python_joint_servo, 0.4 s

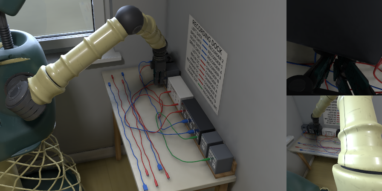R joints 124 1 35 88 -40 -49 56, 786 60 822, 0 0 -100, -13 -99 0, 8. Torso joints 533. Base. Camera 76 -1419 1904, 31 75 -59, 92 -38 0
arm.servo_j([2.163, 0.024, 0.609, 1.539, -0.696, -0.854, 0.985])
arm.gripper.move(0.008)
torso.move(0.533)
base.move(0.000, 0.000, 0.000)

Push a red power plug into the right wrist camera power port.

arm.servo_j([2.148, 0.024, 0.609, 1.505, -0.689, -0.872, 0.965])
arm.gripper.move(0.006)
